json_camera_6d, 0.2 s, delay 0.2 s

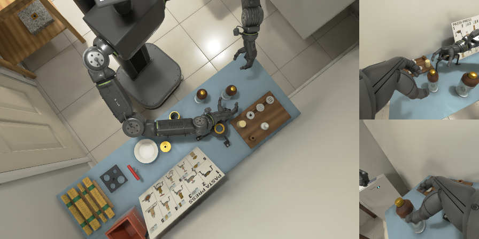R 238 -86 1100, 31 -81 49, 94 35 -2, 68, tips 13 -1 105, 20 79 105, 5 80 106, -8 34 55, -18 33 49. L 273 -260 1031, -39 39 83, -63 -78 7, 40, tips 12 -13 105, 20 -65 105, 5 -66 105, -8 -34 55, -18 -33 50. Base. Camera 1255, 0 -9 -100
{"right": {"position": [0.238, -0.086, 1.100], "rotation": [0.153, -0.470, -0.869, 0.937, 0.349, -0.024], "gripper": 0.068, "thumb": [0.013, -0.001, 0.105], "index": [0.020, 0.079, 0.105], "middle": [0.005, 0.080, 0.106], "ring": [-0.008, 0.034, 0.055], "little": [-0.018, 0.033, 0.049]}, "left": {"position": [0.273, -0.260, 1.031], "rotation": [-0.672, 0.497, -0.549, -0.628, -0.775, 0.066], "gripper": 0.040, "thumb": [0.012, -0.013, 0.105], "index": [0.020, -0.065, 0.105], "middle": [0.005, -0.066, 0.105], "ring": [-0.008, -0.034, 0.055], "little": [-0.018, -0.033, 0.050]}, "base": [0.000, 0.000, 0.000]}

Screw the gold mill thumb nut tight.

{"right": {"position": [0.227, -0.061, 1.061], "rotation": [0.152, -0.469, -0.870, 0.938, 0.347, -0.024], "gripper": 0.069, "thumb": [0.013, -0.002, 0.105], "index": [0.020, 0.079, 0.105], "middle": [0.005, 0.080, 0.106], "ring": [-0.008, 0.034, 0.056], "little": [-0.018, 0.033, 0.050]}, "left": {"position": [0.273, -0.260, 1.031], "rotation": [-0.672, 0.497, -0.549, -0.628, -0.775, 0.066], "gripper": 0.040, "thumb": [0.012, -0.013, 0.105], "index": [0.020, -0.065, 0.105], "middle": [0.006, -0.066, 0.105], "ring": [-0.008, -0.034, 0.054], "little": [-0.018, -0.033, 0.050]}, "base": [0.000, 0.000, 0.000]}
